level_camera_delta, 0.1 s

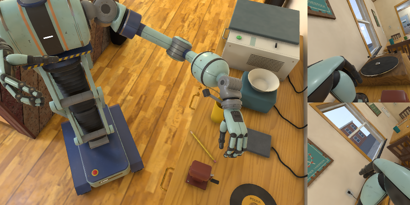R -253 390 349, 99 15 -5, -5 0 -100, 96, tips 15 -12 123, 21 106 124, 4 106 125, -13 107 122. L 245 678 287, -14 86 -49, -20 46 86, 27, tips 15 -26 124, 21 -68 126, 4 -68 126, -12 -69 122. Camera 1762, 1 82 58, 100 -1 0

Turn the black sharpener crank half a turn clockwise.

R500500500500500500500 L500525482507511487499t500500500i500501500m500500500r500500500
